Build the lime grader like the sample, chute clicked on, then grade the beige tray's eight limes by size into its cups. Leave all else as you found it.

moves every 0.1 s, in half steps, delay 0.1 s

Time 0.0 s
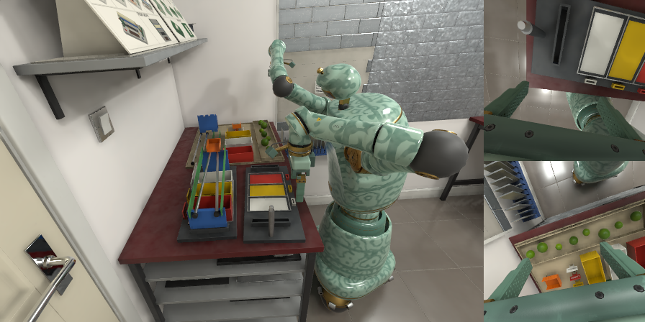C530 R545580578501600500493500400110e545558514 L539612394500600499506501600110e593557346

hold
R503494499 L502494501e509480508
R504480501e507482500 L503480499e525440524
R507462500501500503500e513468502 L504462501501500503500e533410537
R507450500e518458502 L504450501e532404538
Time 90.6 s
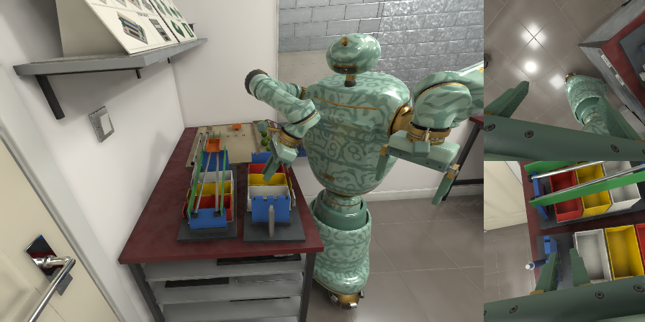C530 R511599403455589501489494599020e509540470 L595588357500600500439500580110e663514374

R435492611517470490500
R436494613515470488500
R436494613515470488500
R436496613514470490500
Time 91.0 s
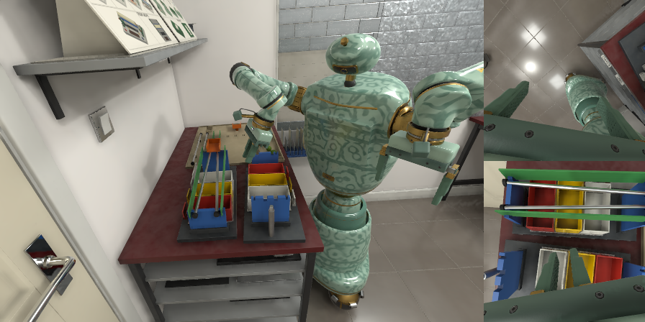C530 R495597430463593501462484591020e496538496 L595588357500600500439501580110e663514374

R436496613512470489500
R436494613512468489500
R436494613512468489500
R434494612512468489500
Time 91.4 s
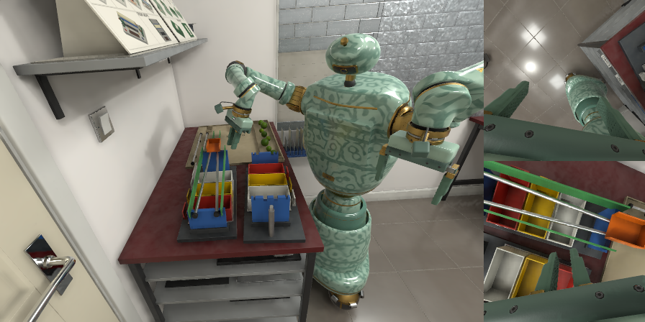C530 R483596452470595500443482580020e493540524 L595588357500600500439501580110e663514374

R434494612511468488500
R436494613509468490500
R436494613509466490500
R434494612509466490500
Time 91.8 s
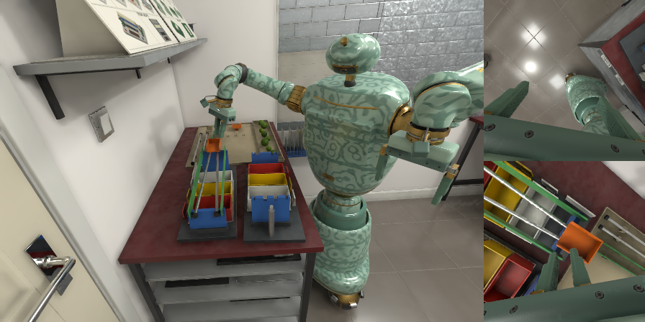C530 R467594479480598500421484559020e497546547 L595588357500600500439501580110e663514374

R434496612508468491500e521538565
R434496612508468491500e516544552
R433494614507466490500e514542541
R436496613507468490500e513530531
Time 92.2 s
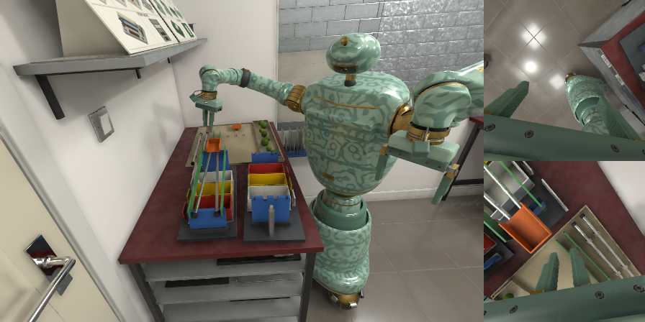C530 R452593504487599499408488537020e502555559 L595588357500600500439501580110e663514374

R436496613507468490500e508518517
R434496612505466489500
R435500611504466491500
R437518607506468492500
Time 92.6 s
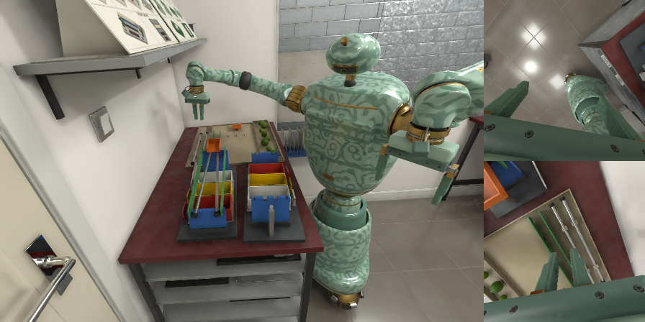C530 R439592525495600499401495515020e503557561 L595588357500600499439501580110e663514374

R444538597504472493500
R457560575503478495500
R470578552502486497500
R483590532501492498500
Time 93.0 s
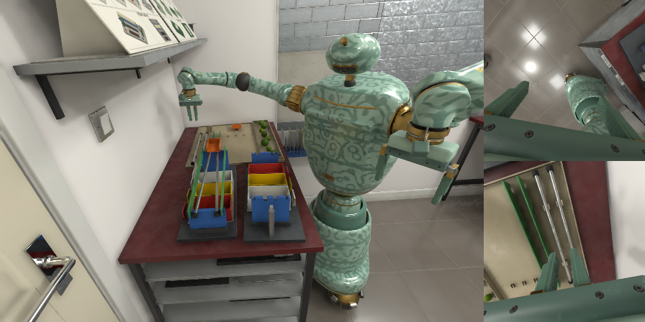C530 R430605541500600499400500498020e500560558 L595588357500600499439501580110e663514374

R492594516503496499500
R497596508
R498594503
R499580502499500502500
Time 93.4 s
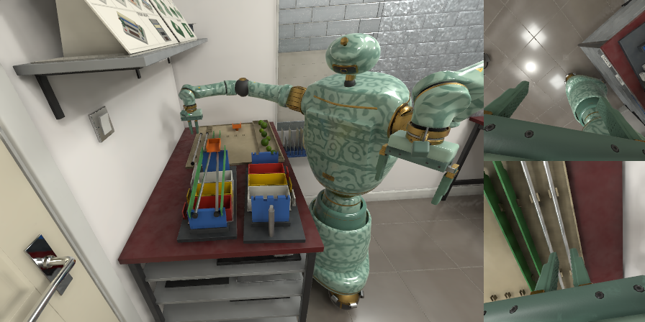C530 R429628543501600501400501496020e499567558 L595588357500600499439501580110e663514374

R502558501
R502530501
hold
R500498500
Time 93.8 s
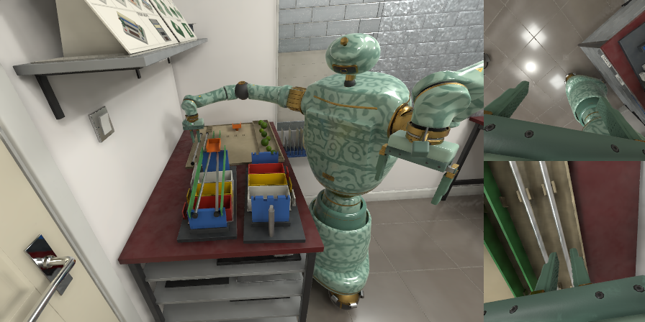C530 R429634543500600500400500496020e499569559 L595588357500600499439501580110e663514374

hold
R500502500
R500520500
R500538500
R500544500
